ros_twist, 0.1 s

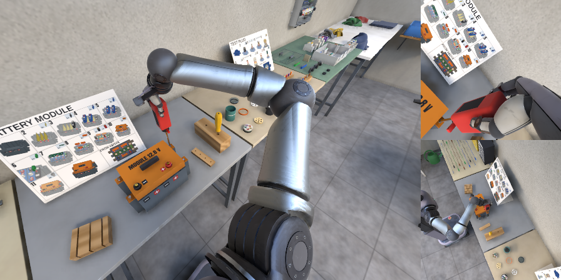R 524 -273 299, -1 -5 -100, 100 -8 -1, 35, tips 16 14 105, 16 62 106, 3 62 105, -11 61 102. Base. Head -48 49. Camera 103 -61 645, 44 -49 -75, -75 -66 0

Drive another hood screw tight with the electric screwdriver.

twist: {linear: {x: 0.000, y: -0.001, z: -0.008}, angular: {x: 0.00, y: 0.00, z: 0.00}}
gripper: {position: 0.021}
thumb: {thumb_x: 0.000, thumb_y: 0.000, thumb_z: 0.000}
index: {index_x: 0.000, index_y: 0.000, index_z: 0.000}
middle: {middle_x: 0.000, middle_y: 0.000, middle_z: 0.000}
ring: {ring_x: 0.000, ring_y: 0.000, ring_z: 0.000}
cmd_vel: {linear: {x: 0.000, y: 0.000}, angular: {z: 0.00}}
head: {pan: 0.00, tilt: 0.00}
